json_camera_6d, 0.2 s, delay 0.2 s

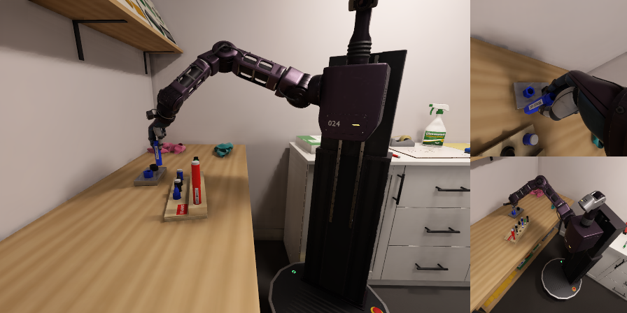R -289 -38 825, -1 95 31, -75 -21 63, 14, tips 13 25 104, 20 53 106, 5 51 105, -8 35 50, -18 34 45. Base. Camera 1146, 0 -96 -27
{"arm": {"position": [-0.289, -0.038, 0.825], "rotation": [-0.662, 0.230, -0.713, -0.749, -0.211, 0.628], "gripper": 0.014, "thumb": [0.013, 0.025, 0.104], "index": [0.020, 0.053, 0.106], "middle": [0.005, 0.051, 0.105], "ring": [-0.008, 0.035, 0.050], "little": [-0.018, 0.034, 0.045]}, "base": [0.000, 0.000, 0.000]}

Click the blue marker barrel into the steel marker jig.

{"arm": {"position": [-0.348, -0.031, 0.868], "rotation": [-0.691, 0.218, -0.690, -0.723, -0.231, 0.651], "gripper": 0.001, "thumb": [0.013, 0.031, 0.103], "index": [0.019, 0.048, 0.104], "middle": [0.005, 0.050, 0.104], "ring": [-0.008, 0.035, 0.050], "little": [-0.018, 0.034, 0.045]}, "base": [0.000, 0.000, 0.000]}
